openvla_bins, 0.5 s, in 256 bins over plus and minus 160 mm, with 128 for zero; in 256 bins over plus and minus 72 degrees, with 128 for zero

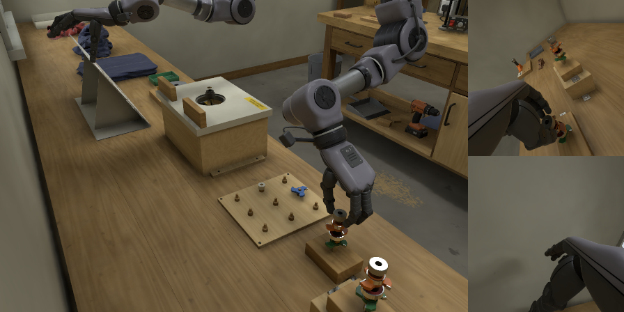R -430 -294 1008, -55 79 28, -84 -51 -20, 96, tips 15 -12 123, 26 105 124, 5 106 125, -16 106 122, -40 102 103. L 206 112 730, 1 85 53, -61 -42 68, 28, tips 15 -25 125, 22 -68 125, 5 -68 125, -11 -40 66, -27 -38 59. Base. Camera 1463, -3 -85 -53

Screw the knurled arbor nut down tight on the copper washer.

128 128 128 128 128 128 255 128 128 128 128 128 128 128 128 128 128 128 128 128 128 128 128 127 128 126 66 89 75 128 128 128 128 128 128 128 128 128 128 128 128 128 128 128 128 128 128
